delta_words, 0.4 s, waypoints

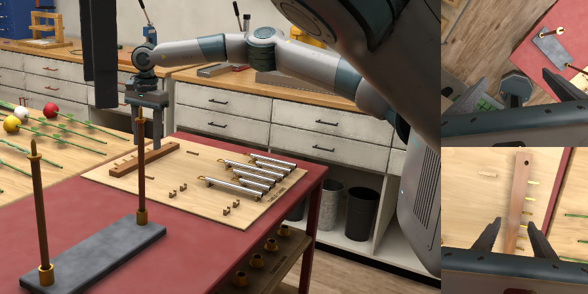R -200 485 1312, 0 100 0, -87 0 50, 62. L -144 132 563, 0 100 0, -35 0 94, 128. Base. Camera 550, 2 35 94, 100 -5 0

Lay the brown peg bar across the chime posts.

R right 1 down 42 near 1 cw 1 L right 0 B500500500
